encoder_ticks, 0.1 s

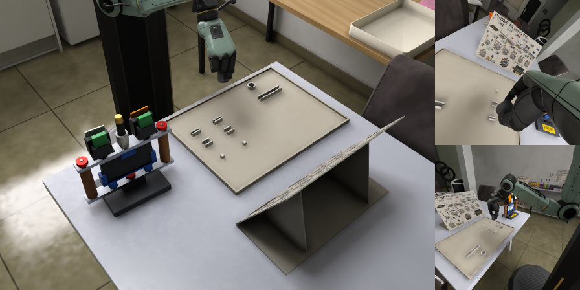R joints -60 -8 124 -21 -88 36, 331 329 951, -4 1 -100, 94 35 -3, 15, tips 19 32 148, 21 78 150, 8 54 76, -14 51 67. Torso joints 760. Base. Camera 1455 265 1778, -70 3 -71, 4 100 1
1360,1961,3461,1809,1049,2455,15,19,32,148,21,78,150,8,54,76,-14,51,67,760,0,0,2048

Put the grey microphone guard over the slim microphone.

1457,1962,3498,1849,1039,2363,1,20,40,147,22,70,148,8,53,76,-14,51,68,760,0,0,2048
